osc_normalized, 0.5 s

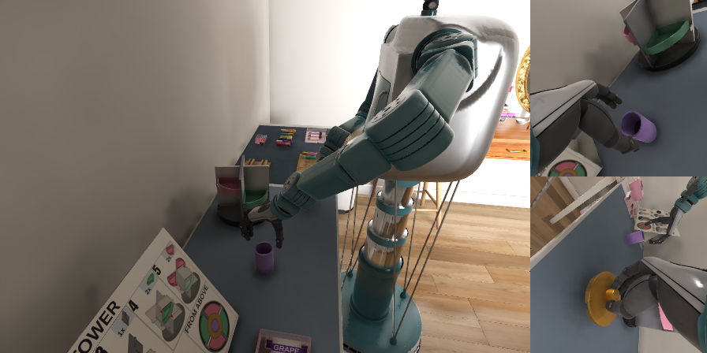R 314 -11 870, 42 -13 -90, 29 96 0, 21, tips 16 29 124, 24 65 125, 6 65 125. L 418 343 913, 0 0 -100, -97 26 0, 75, tips 15 -2 125, 24 -92 125, 7 -92 125. Base. Camera 294 948 1465, 16 -85 -49, -98 -18 -2

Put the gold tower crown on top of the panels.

[0.465, -0.123, 0.539, 0.008, -0.007, -0.232, 0.88, 0.002, 0.037, -0.013, -0.003, -0.011, 0.001, 0.002, -0.015, -0.006, 0.000, 0.000, 0.000, 0.000, 0.000, 0.000, -0.56, 0.000, 0.000, 0.000, 0.000, 0.000, 0.000, 0.000, 0.000, 0.000, 0.000, 0.000, 0.000]
